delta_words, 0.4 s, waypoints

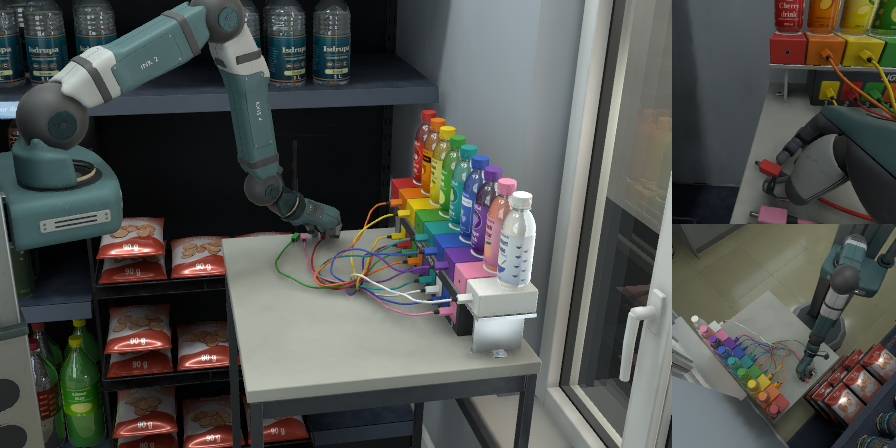R -18 736 1679, 3 78 62, 99 4 -10, 11, tips 15 28 125, 15 65 125, 7 43 74. Base. Camera 752, 1 39 92, 100 -1 0

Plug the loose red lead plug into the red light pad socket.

R down 3 tipaway 0 close 7t500506500i500495501m500500500 B500500500
